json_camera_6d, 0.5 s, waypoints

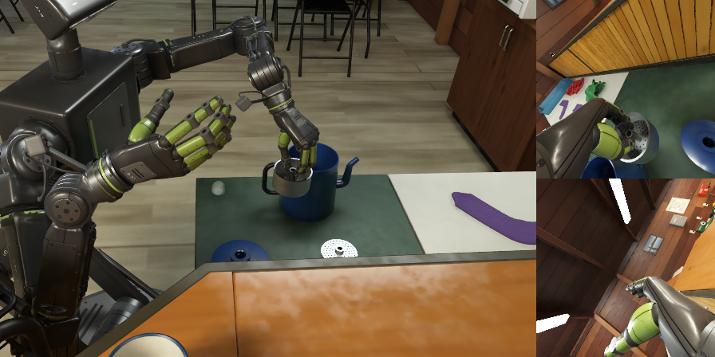R -107 -107 698, 54 -79 30, 71 23 -67, 96, tips 15 -12 123, 21 106 124, 4 106 125, -13 107 122, -28 104 102. L 58 -23 1138, -6 80 60, -81 -39 44, 10, tips 15 -33 124, 24 -59 126, 7 -57 125, -10 -42 59, -21 -40 54. Base. Camera 909, 6 -79 -61
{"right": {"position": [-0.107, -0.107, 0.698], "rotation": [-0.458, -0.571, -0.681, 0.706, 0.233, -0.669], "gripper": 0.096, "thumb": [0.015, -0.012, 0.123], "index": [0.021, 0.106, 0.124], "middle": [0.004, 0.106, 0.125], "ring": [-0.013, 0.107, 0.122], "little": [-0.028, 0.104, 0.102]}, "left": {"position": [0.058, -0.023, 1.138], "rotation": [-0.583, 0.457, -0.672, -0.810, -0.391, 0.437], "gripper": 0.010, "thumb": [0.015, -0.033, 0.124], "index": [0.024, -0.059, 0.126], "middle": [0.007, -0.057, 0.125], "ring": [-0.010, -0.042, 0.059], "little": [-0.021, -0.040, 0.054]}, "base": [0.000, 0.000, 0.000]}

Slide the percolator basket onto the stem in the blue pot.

{"right": {"position": [-0.107, -0.108, 0.699], "rotation": [-0.458, -0.571, -0.681, 0.706, 0.233, -0.669], "gripper": 0.096, "thumb": [0.015, -0.012, 0.123], "index": [0.021, 0.106, 0.124], "middle": [0.004, 0.106, 0.125], "ring": [-0.013, 0.107, 0.122], "little": [-0.028, 0.104, 0.102]}, "left": {"position": [0.118, -0.103, 1.269], "rotation": [-0.516, 0.495, -0.699, -0.854, -0.354, 0.380], "gripper": 0.000, "thumb": [0.016, -0.038, 0.123], "index": [0.023, -0.055, 0.124], "middle": [0.007, -0.056, 0.124], "ring": [-0.010, -0.042, 0.059], "little": [-0.021, -0.040, 0.054]}, "base": [0.000, 0.000, 0.000]}
